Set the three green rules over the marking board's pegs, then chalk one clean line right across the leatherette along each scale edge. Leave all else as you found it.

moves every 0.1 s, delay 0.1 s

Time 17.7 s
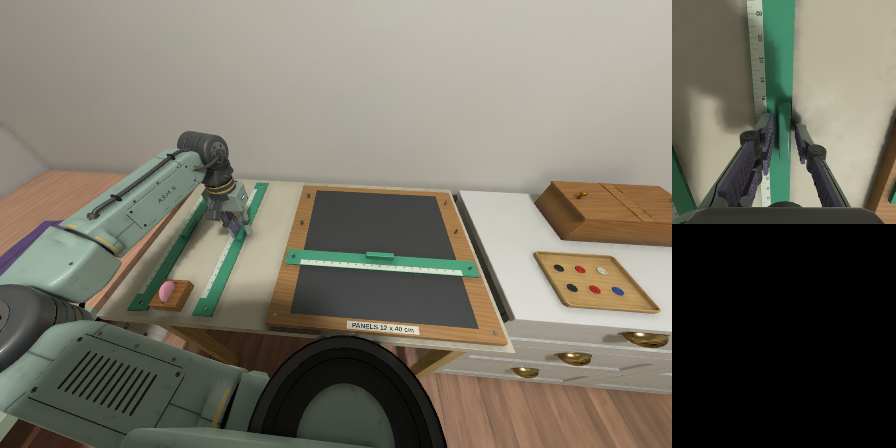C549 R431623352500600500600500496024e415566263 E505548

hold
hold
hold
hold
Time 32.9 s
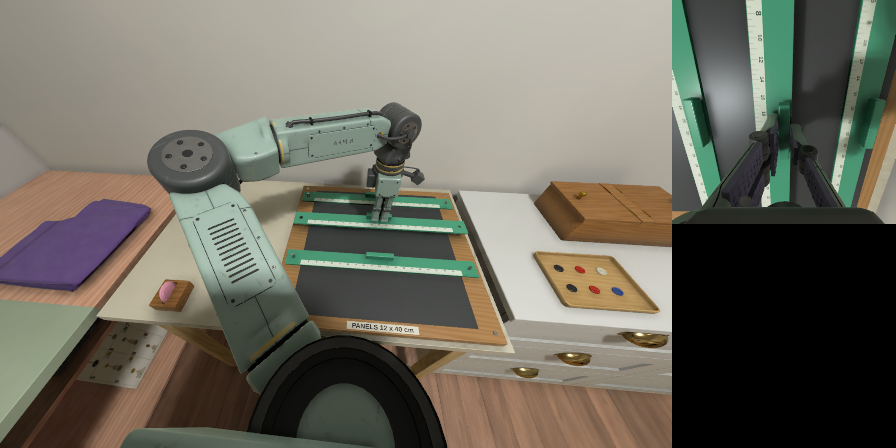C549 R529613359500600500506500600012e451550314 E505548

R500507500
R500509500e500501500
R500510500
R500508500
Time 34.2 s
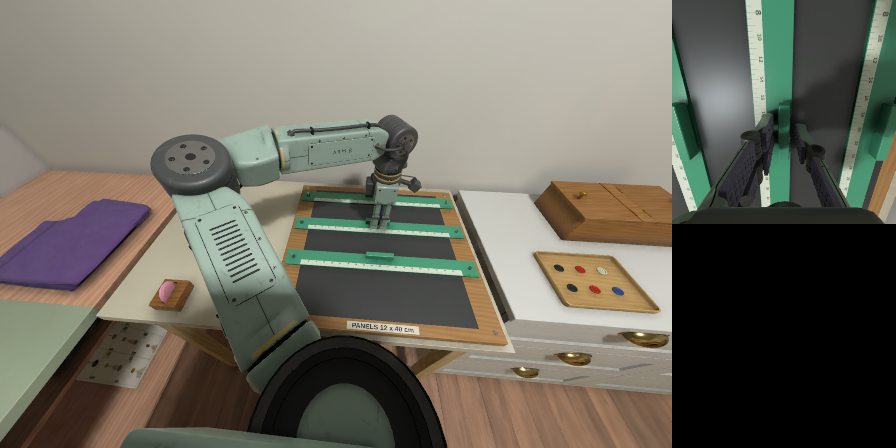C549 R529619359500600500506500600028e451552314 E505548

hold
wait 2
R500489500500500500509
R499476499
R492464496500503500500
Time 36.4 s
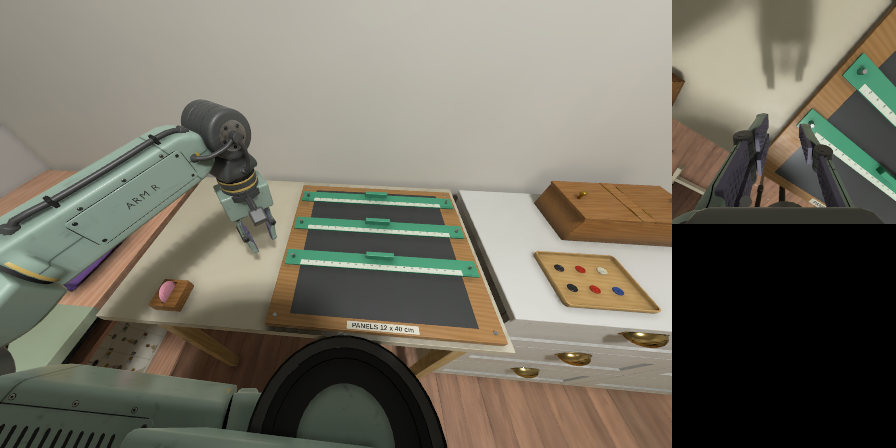C549 R455600325501600500583499556037e416556248 E505548

R449500478499519501500e503499459
R449500478499519501500e504500463
R449500478500518501500e506499465
R448500478500518500500e508496468
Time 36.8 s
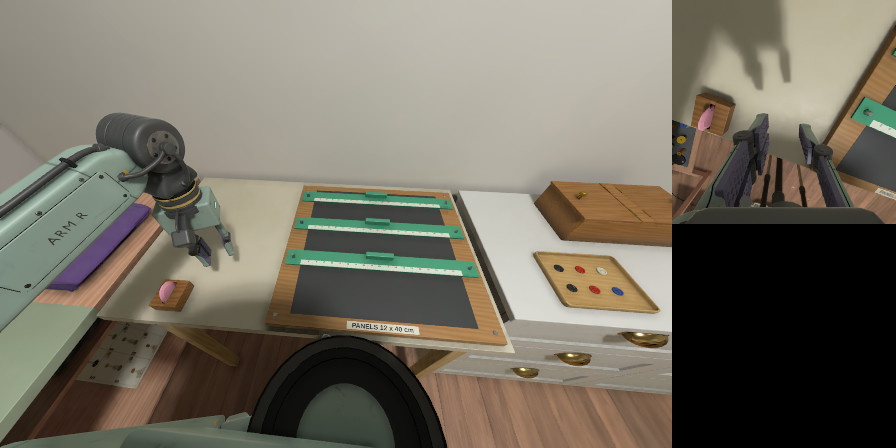C549 R434601315500600500595500531037e417557230 E505548

R447501478500519500500e506503473
R451503479500518501500e506501479
R456507482500517501500e506498482
R468510486500512501500e504500488
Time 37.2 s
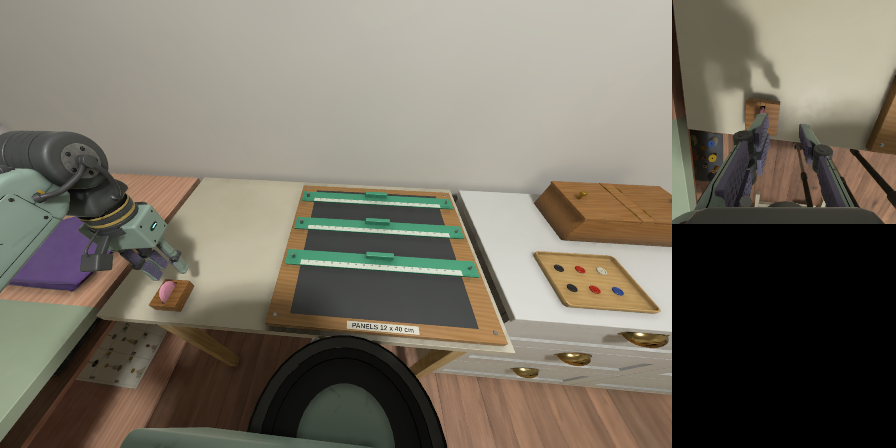C549 R412601305501600500600499506037e420557218 E505548

R481513492500507501500e499512494
R492510497e497514499
hold
hold
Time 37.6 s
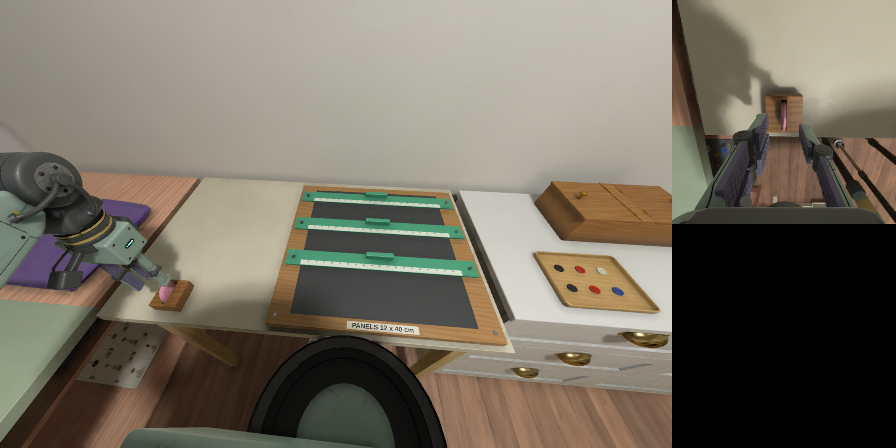C549 R405606302500600500600500496037e421561214 E505548

hold
R500500500500501500500
R500501500
R500506500500500500500
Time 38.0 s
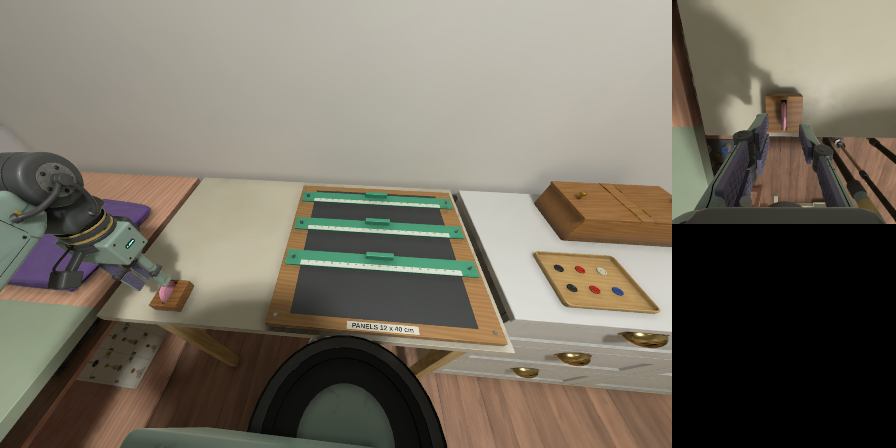C549 R405606302500600500600500495037e421561215 E505548

R500513501500499500488
R500521501e497518499
R500525500
R500523500
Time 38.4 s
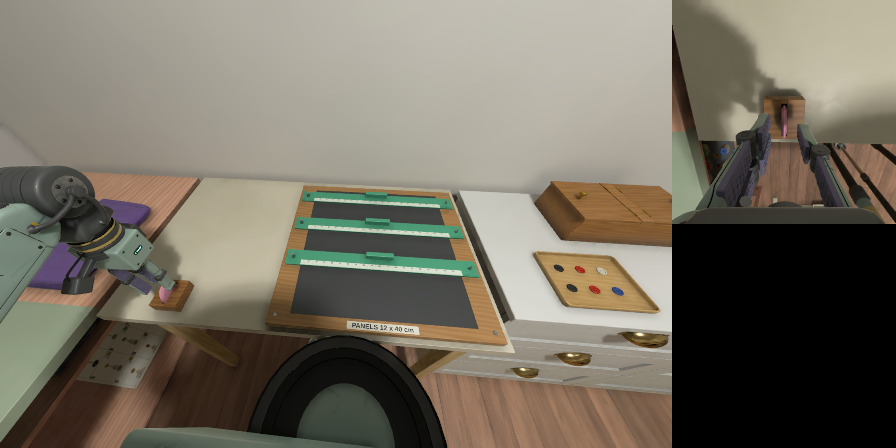C549 R405612302500600500600500496029e420564214 E505548

R500516500
R500508500
hold
hold
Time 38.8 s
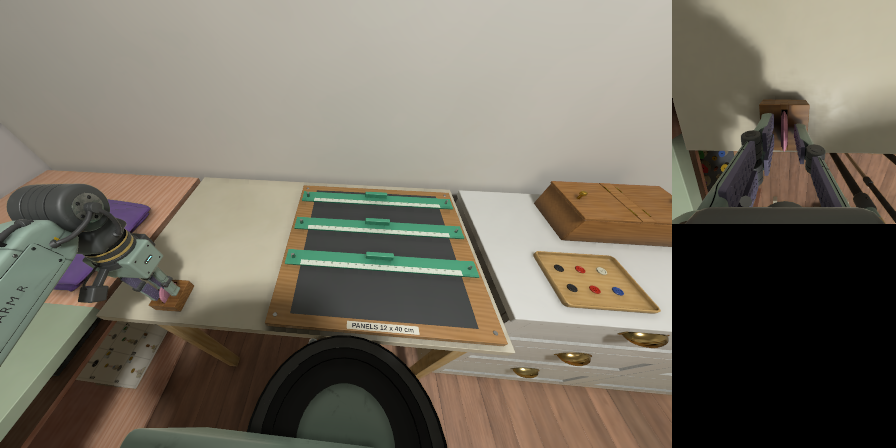C549 R405618302500600500600500496025e419569214 E505548

R500500500500500500482
hold
hold
hold
hold
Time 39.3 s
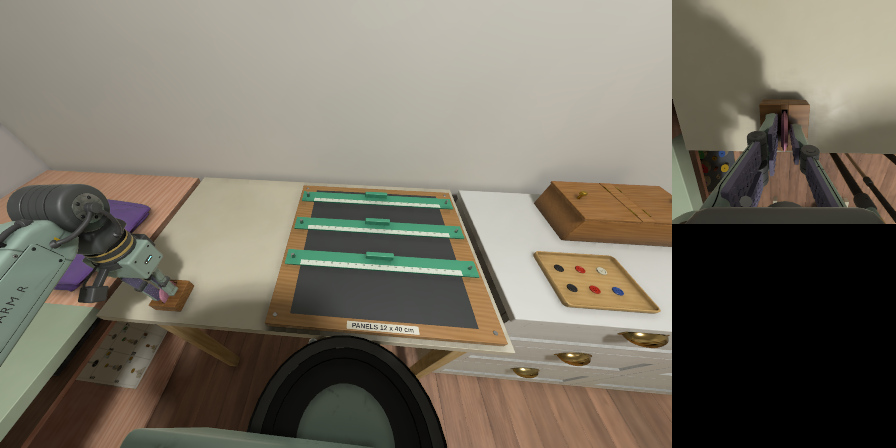C549 R405618302500600500600500496011e419569214 E505548

hold
hold
hold
R500489500
R501478500
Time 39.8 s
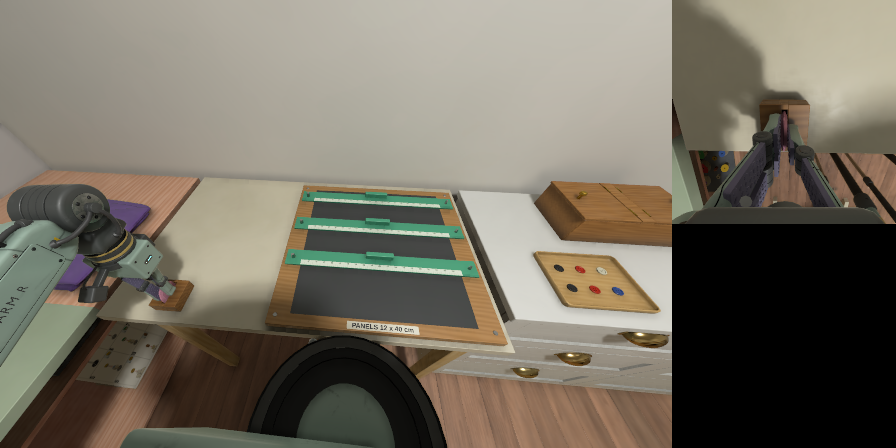C549 R405618302500600500600500496007e419569214 E505548

R502469502500502500500e502478504
R505466505500504500500e505464506
R516473516500509500500e502470514
R527484526500515500500e496486524
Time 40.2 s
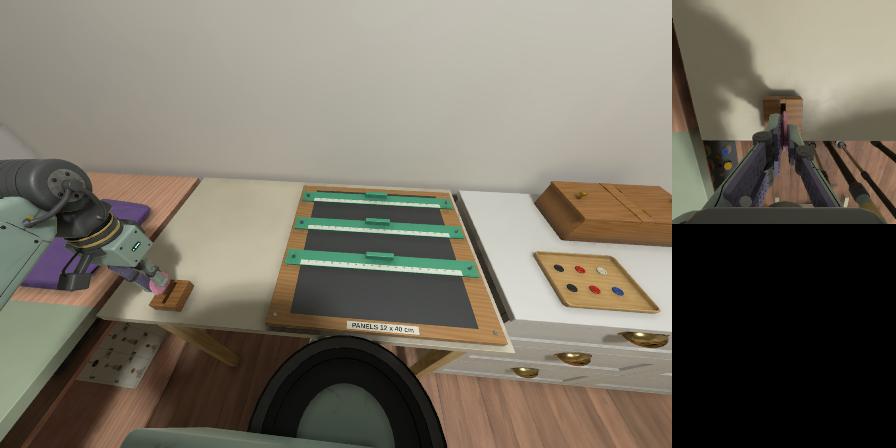C549 R406606303500600500600500494006e420561215 E505548

R532494532500518500500e493496529
R534498533500519500500e493498531
R534500532501519499500e494500532
R534501533501520499500e495499534
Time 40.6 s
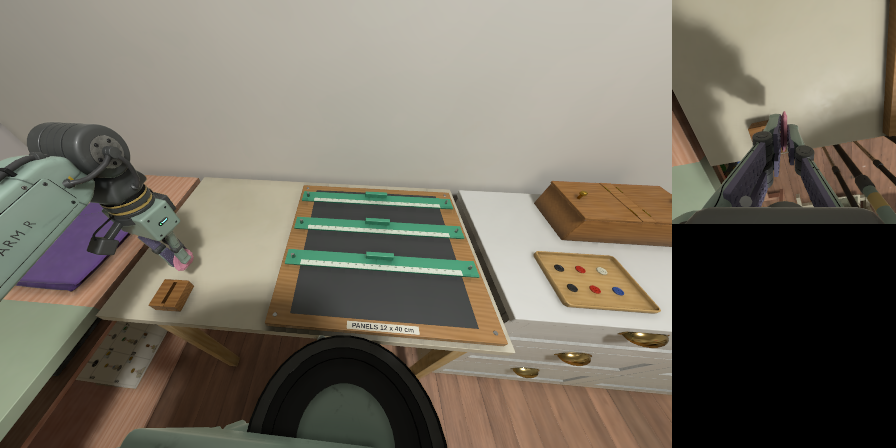C549 R418602316500600500595500470006e418556227 E505548

R533501533501519500500
R533500532501519500500
R534500532501519499500
R534501533500520499500
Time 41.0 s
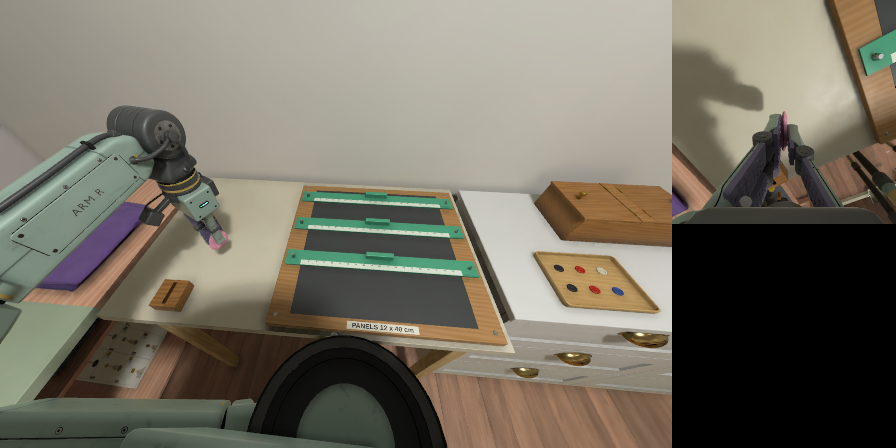C549 R432602330500600501583500445006e416556242 E505548

R534501534500519500500e504498542
R534501533501519500500e506498540
R534500532501519499500e507501539
R534500533501520499500e509502541
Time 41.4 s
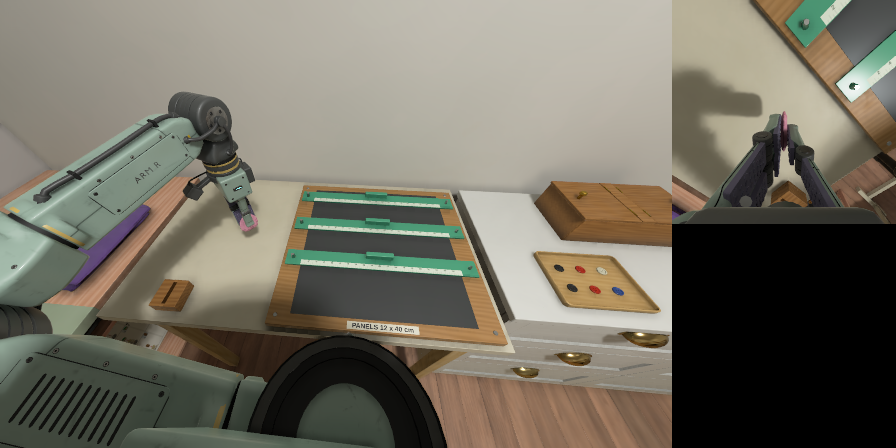C549 R446602344501600501565500424006e417556259 E505548

R534500533501519499500e512501541
R533501532501519500500e514502540
R533501532501519500500e516503540
R533500532501519499500e518502539
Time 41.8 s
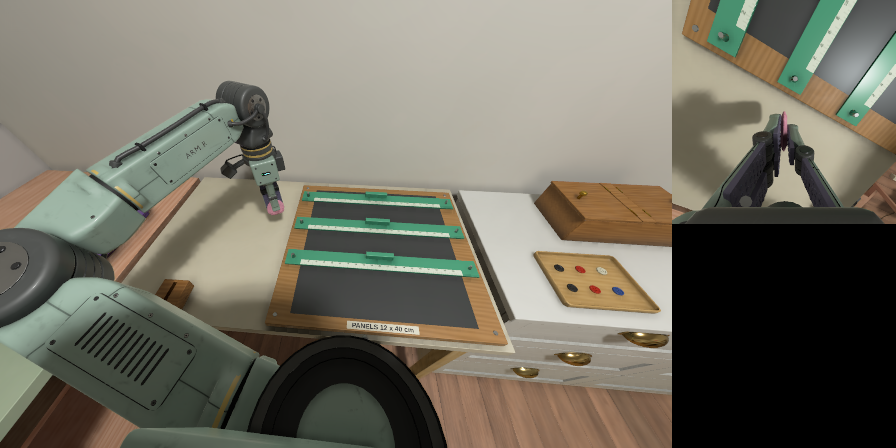C549 R460602358502600500540500408006e421557277 E505548

R533500532500519499500e521502539
R533501532500519500500e523503538
R533503531501518500500e524504536
R531506529501517499500e523506532
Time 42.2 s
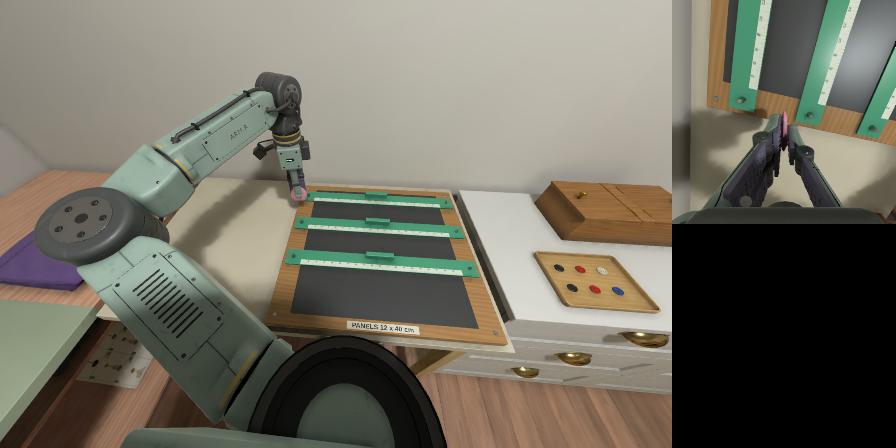C549 R473603372503600499513499401006e430558294 E505548

R521512521501512499500e516507522
R511517512501507500500
R503514504
R501507500
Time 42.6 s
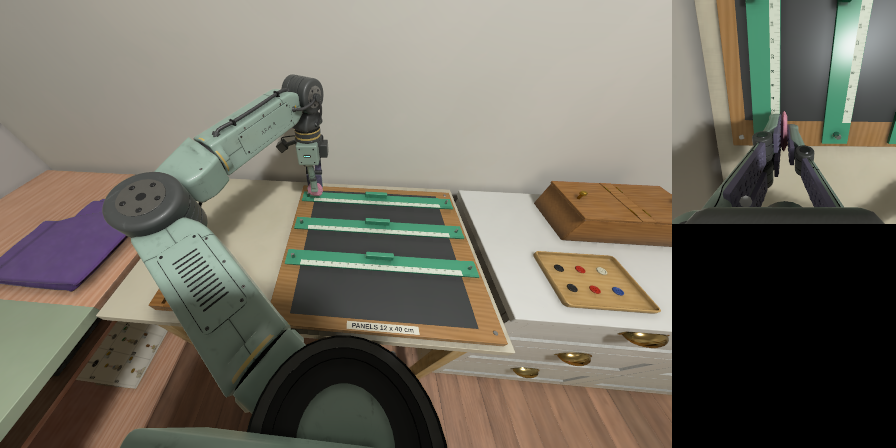C549 R483607382503600499495499400006e437561304 E505548

R500502500
hold
R500500500
hold
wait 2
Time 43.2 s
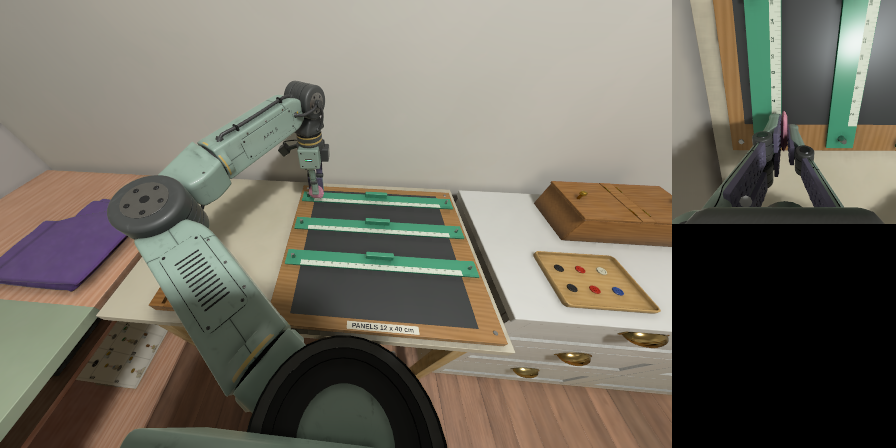C549 R483609382503600500494500400006e436562305 E505548

R500506500
R500512500
R500513500
R500509501
R500506502
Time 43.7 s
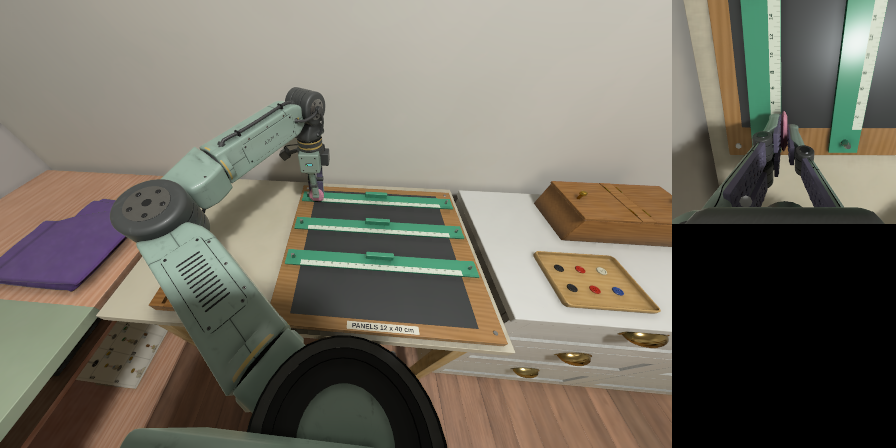C549 R483613382503600500494500400006e436564305 E505548

R501504502
R505502500
R510501499
R519501498e507497507
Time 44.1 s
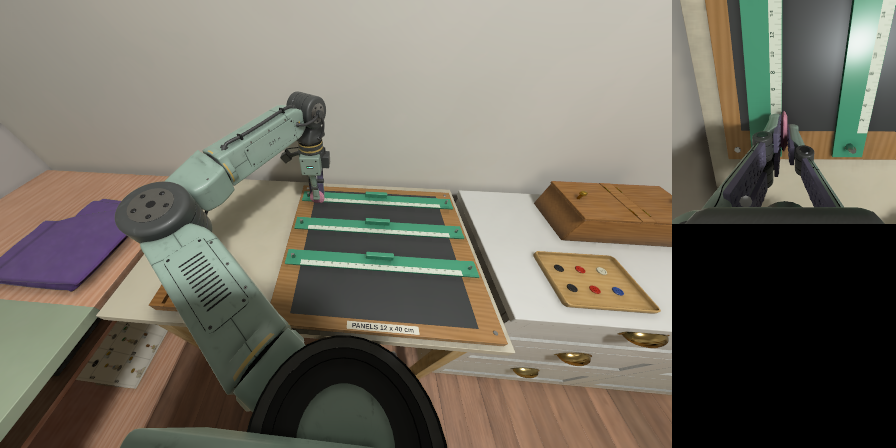C549 R484615382503600500494500400006e436565305 E505548

R528501498e510495509
R538501497e514497513
R544501496e517500516
R548501496e521498518
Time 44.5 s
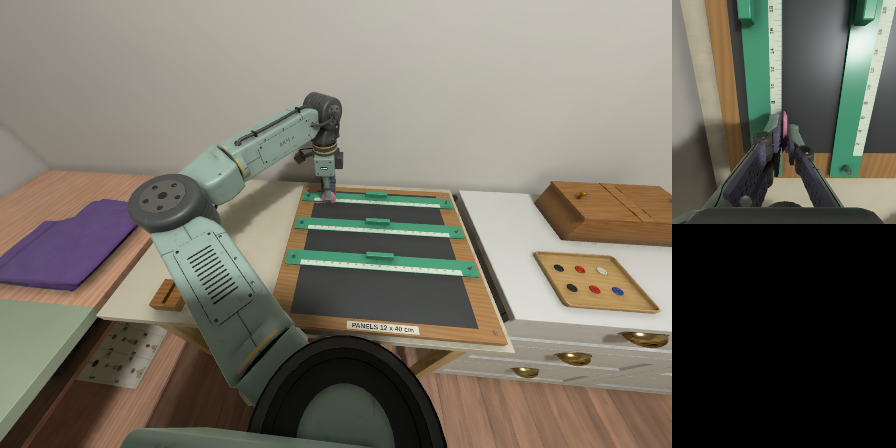C549 R494615382503600500494500400006e440564309 E505548

R548501496e522499518
R547501496e524498518
R548501497e526498518
R547501497e527498517
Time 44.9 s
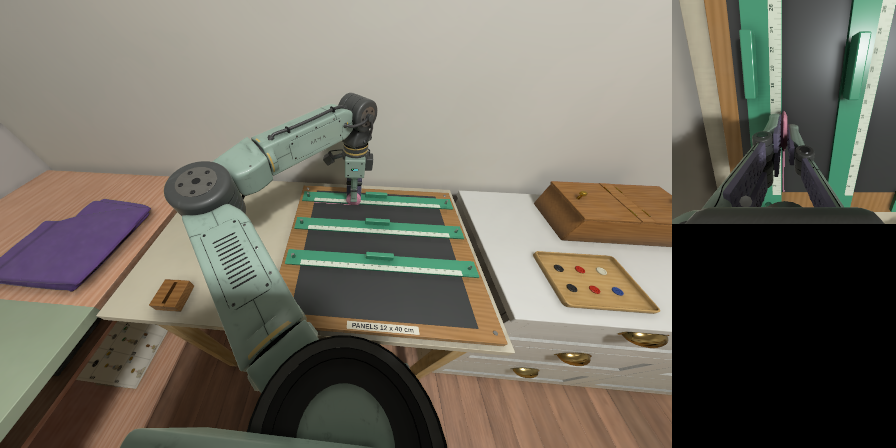C549 R515615381503600500494500400006e449563317 E505548

R547501496e528500517
R548501496e531500517
R546501496e531499515
R546501496e532500514
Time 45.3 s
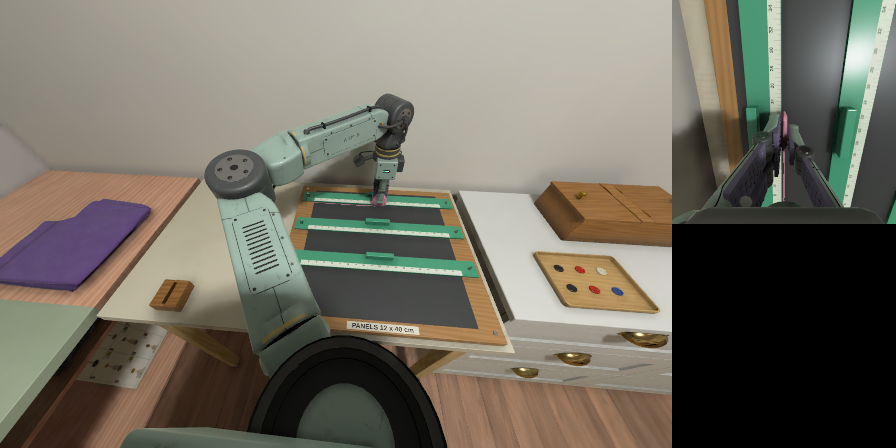C549 R535615380503600500494500400006e462562325 E505548

R547501496e534500513
R548501497e536500512
R547501497e536500510
R548501496e538501509
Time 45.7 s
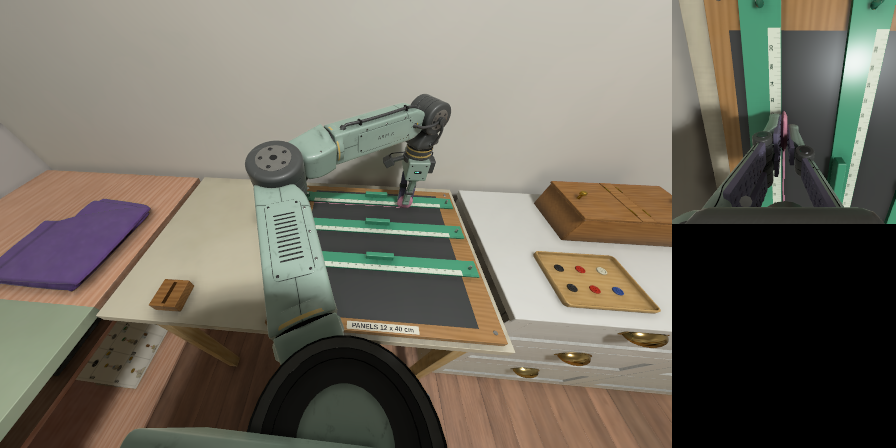C549 R554615379503600500495500400006e476562331 E505548

R546501496e538501507
R542501497e536501505
R536500498e531501503
R526500498e523502502
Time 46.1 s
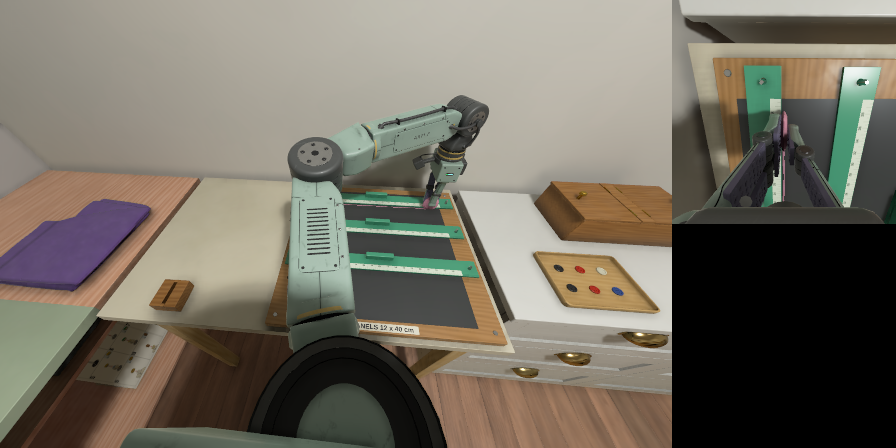C549 R573615377503600499494500400006e493562334 E505548

R520500498e517502501
R514500499e511500500
R510499499e509498500
R505494497
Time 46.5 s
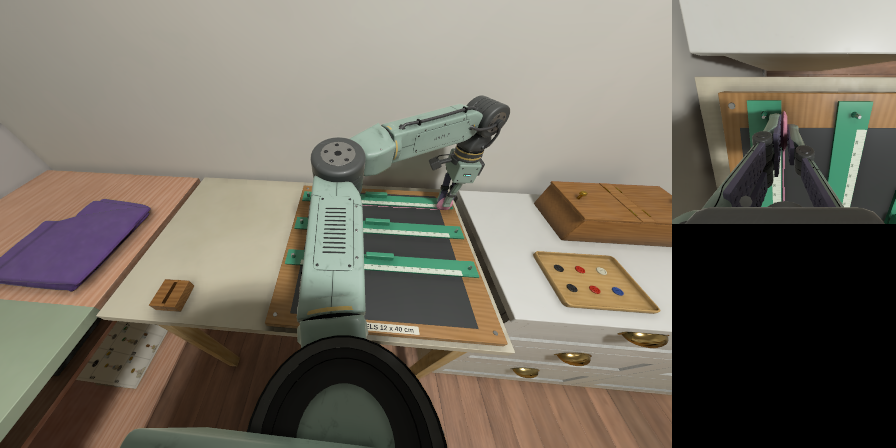C549 R583615377503600500494500400006e501562335 E505548

R501489494
R497485485
R493483476500500501500
R489486465500500502500e484486497
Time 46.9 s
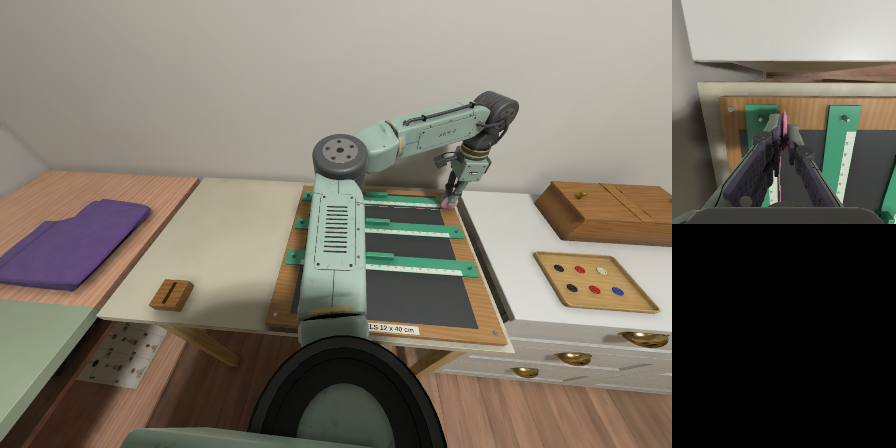C549 R584611374503600500494500400006e501560335 E505548

R488491458500500503500e482487496
R487497455500500504500e482490496
R488502458e485494497
R490506467499500503500
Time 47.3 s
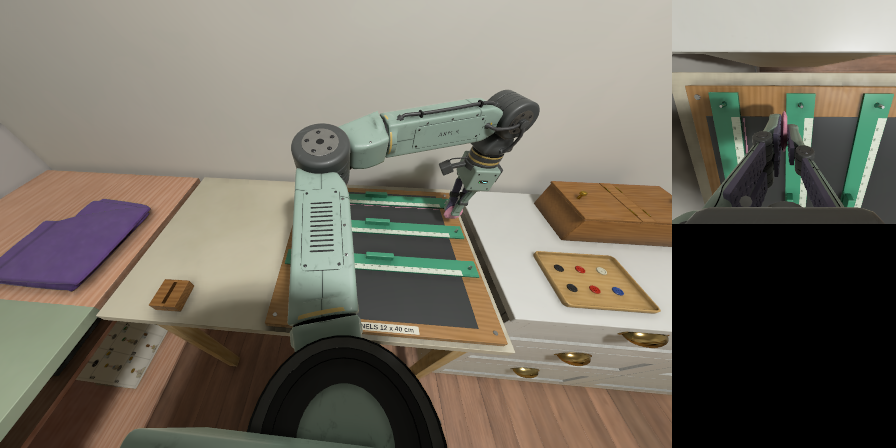C549 R579607357500600501494501400006e493555333 E505548

R493508477
R496511488
R498513495
R500509499
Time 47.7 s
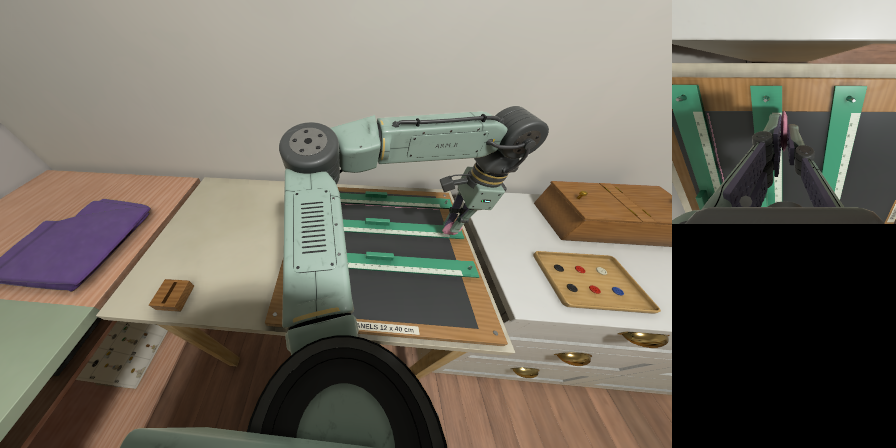C549 R576610347497600500494500400006e489555332 E505548

hold
hold
hold
R500503501
R500506502
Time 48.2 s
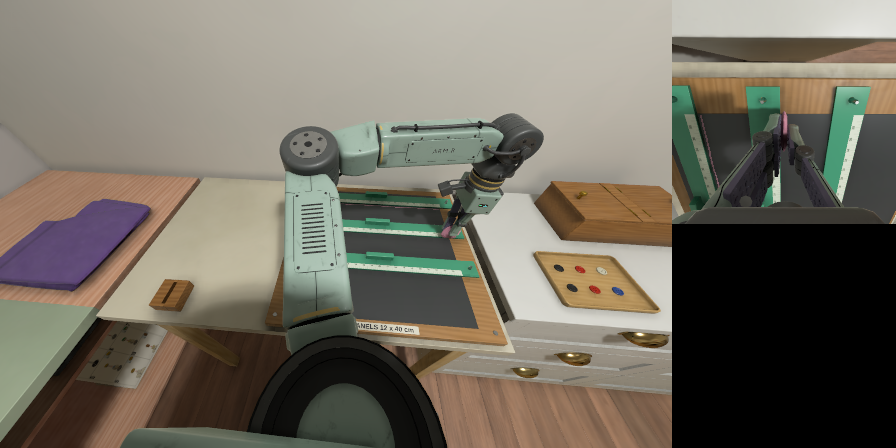C549 R576613347497600500495500400006e489557333 E505548

R500507502
R499504502
R495502501
R489501501e490497498
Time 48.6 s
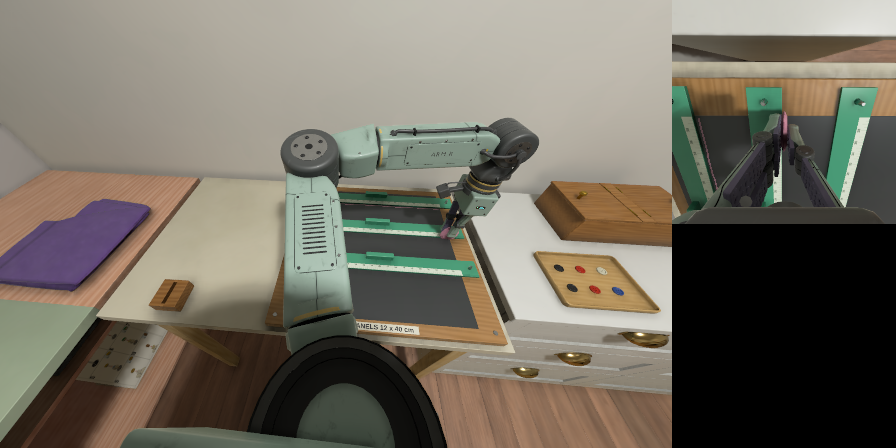C549 R576615347497600500494500400006e489558333 E505548

R480501502e482496496
R472501503
R463501503
R456501504
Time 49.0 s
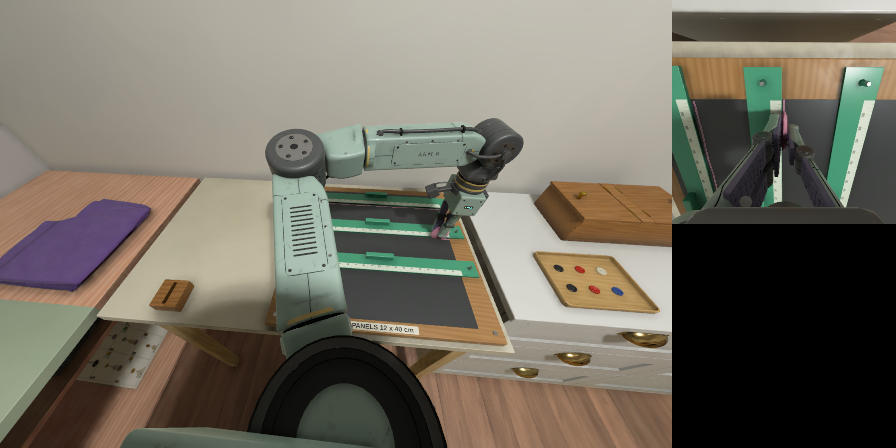C549 R569615348497600500494500400006e482557331 E505548

R452501504e457500485
R452501504500500501500e459499483
R451501504e460500481
R453501504e462503480
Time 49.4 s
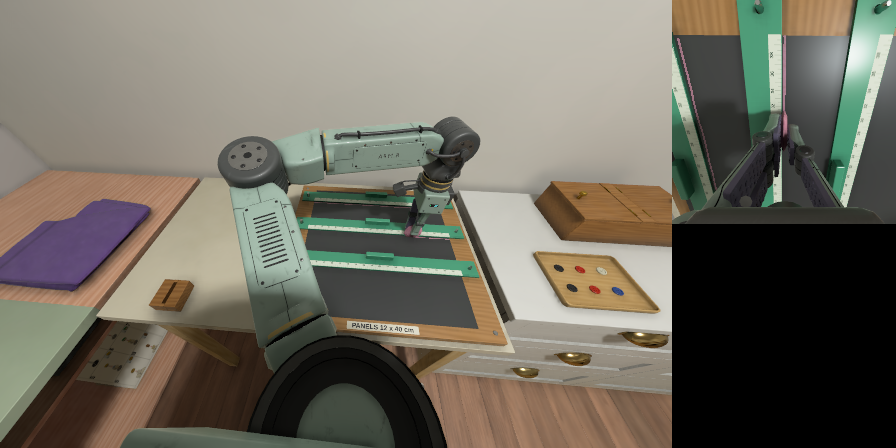C549 R550615349497600500494500400006e464558325 E505548

R452501504e461503477
R453501504e463504476
R453501504e466504475
R452501504e468505474
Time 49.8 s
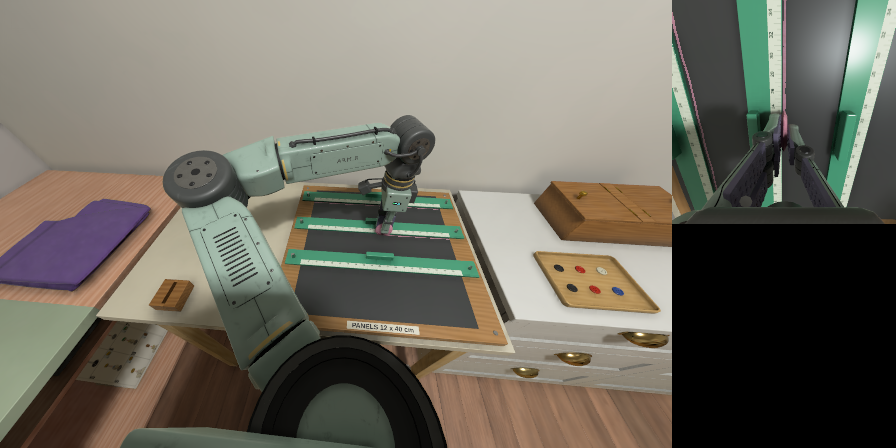C549 R530615350497600500494500400006e448559315 E505548

R453501504e470504473
R452501505e472504472
R452501504e473506471
R453501504e476506472
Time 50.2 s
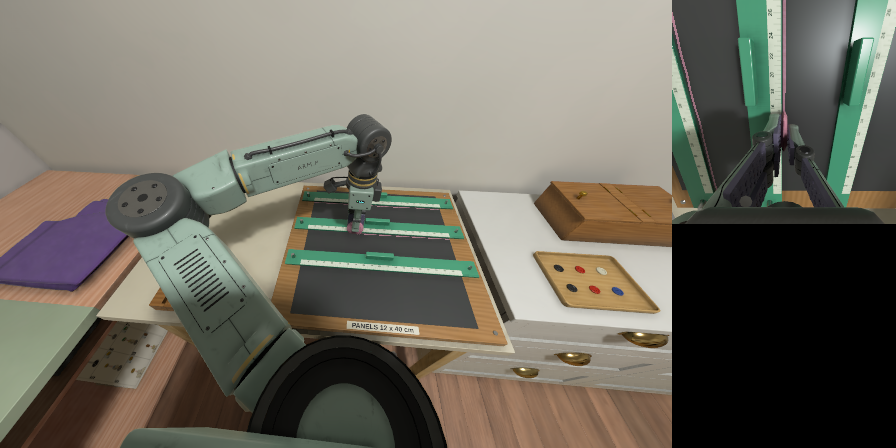C549 R510615351497600500494500400006e435561303 E505548

R454501504e479503472
R454501505
R458501504
R464501503
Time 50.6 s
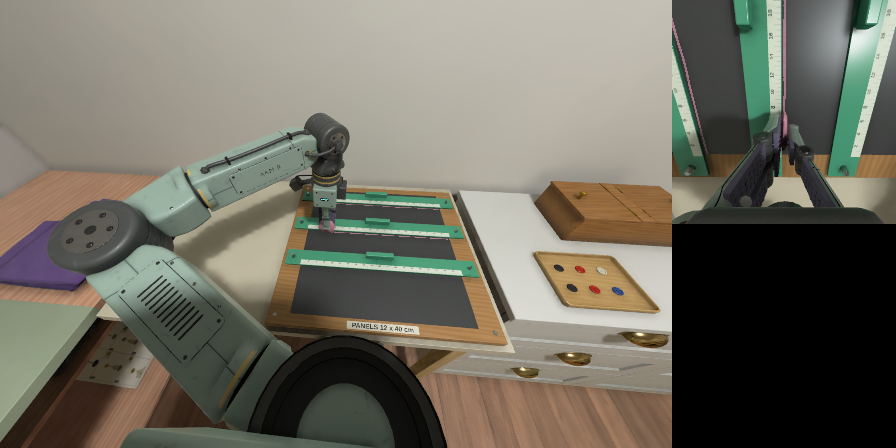C549 R490615352497600500494500400006e426564291 E505548

R472500502
R480500502e495499490
R487500502e497497493
R491499501
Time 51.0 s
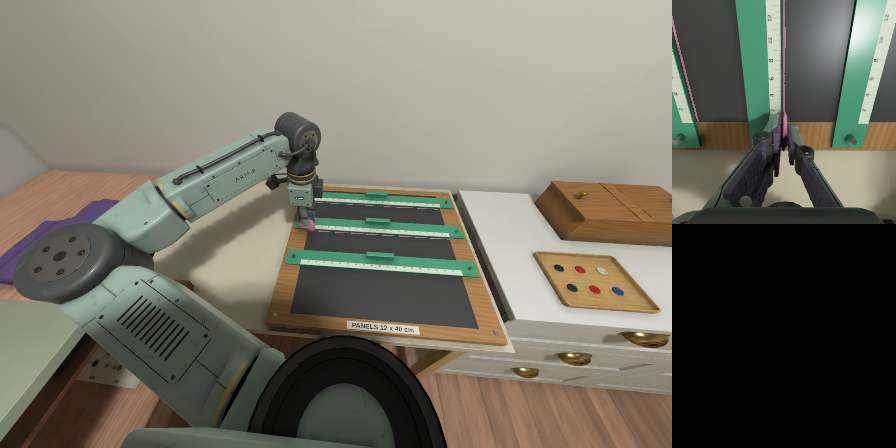C549 R478615353497600500494500400006e422565284 E505548

R494494498
R497489494
R501485484
R503484475500500499500
